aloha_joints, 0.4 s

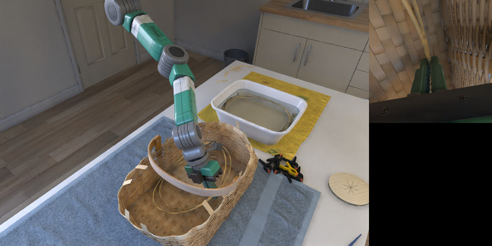R joints 6 70 85 43 133 61 -148, 682 -306 52, 49 0 -87, 87 0 49, 5. Torso joints 212. Base. Camera 935 -797 778, -47 62 -62, 79 61 0
[0.108, 1.217, 1.477, 0.746, 2.318, 1.072, -2.589, 0.04, 0.212, 0.000, 0.000, 0.000]

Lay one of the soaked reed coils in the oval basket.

[0.108, 1.217, 1.477, 0.745, 2.318, 1.071, -2.589, 0.32, 0.212, 0.000, 0.000, 0.000]
